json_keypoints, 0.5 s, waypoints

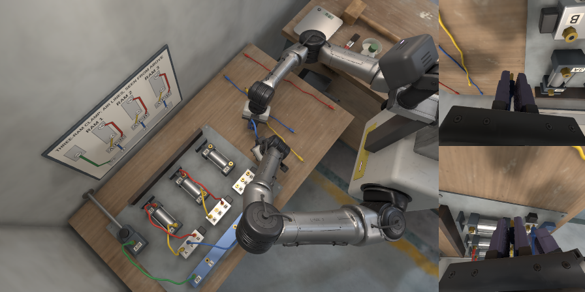R 487 4 159, -3 27 -96, -99 -12 0, 11. L 427 82 129, 28 -19 -94, 56 83 0, 11. Base. Camera 453 441 1170, 12 -28 -95, -92 -38 0
{"right": {"points": [491.2, -28.1, 274.7, 502.9, 6.3, 159.2, 471.7, 2.5, 159.2]}, "left": {"points": [393.2, 104.7, 241.8, 435.6, 94.6, 129.0, 418.1, 68.8, 129.0]}, "base": [0.0, 0.0, 0.000]}

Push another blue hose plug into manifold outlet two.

{"right": {"points": [412.4, -36.3, 269.8, 433.5, 16.5, 163.6, 413.6, 20.5, 163.6]}, "left": {"points": [402.1, 145.6, 238.0, 456.1, 118.0, 134.0, 444.3, 101.8, 134.1]}, "base": [0.0, 0.1, 0.001]}
